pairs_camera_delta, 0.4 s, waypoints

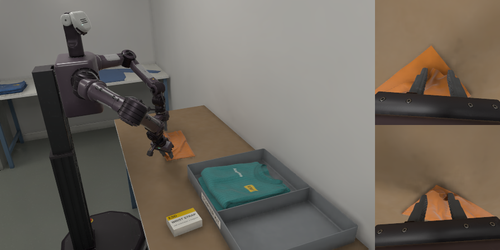R -109 165 1653, 26 61 75, -87 -19 45, 40. L -154 36 1950, 11 90 42, 48 -42 77, 38. Base. Camera 1645, -5 -91 -40

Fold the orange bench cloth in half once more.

R: position x=-2 y=-22 z=-10 rotation rx=+0.0 ry=+0.0 rz=+0.1 grip=+3 | L: position x=-7 y=-21 z=-11 grip=+5 | base forward=+0 left=+0 turn_left=+0.0
